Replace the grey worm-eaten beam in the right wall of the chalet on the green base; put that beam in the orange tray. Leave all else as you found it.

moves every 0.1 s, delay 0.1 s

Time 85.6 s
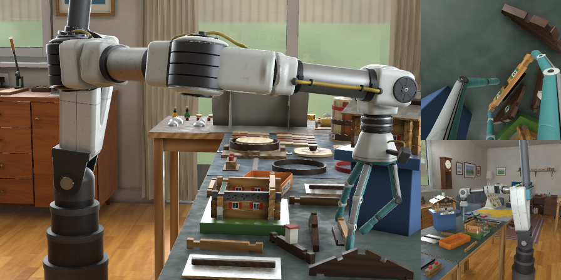C509 R580600566500600499400500509144t500517689i596553694m405553695e495516540

hold
R499499501
hold
hold
R499503501500500499500
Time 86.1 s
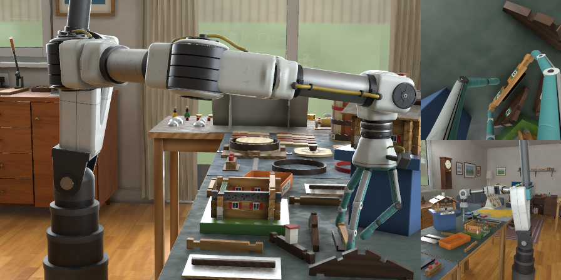C509 R580602566500600499400500509144t500517689i596553694m405553695e495517540

R498507501
R498508501
R499507501
hold
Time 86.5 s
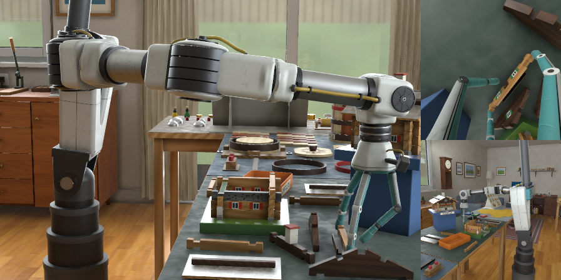C509 R580603566501600499400501509144t500517689i596553694m405553695e494518539

hold
hold
Ri507504496m493504496
Ri517510489m483510489
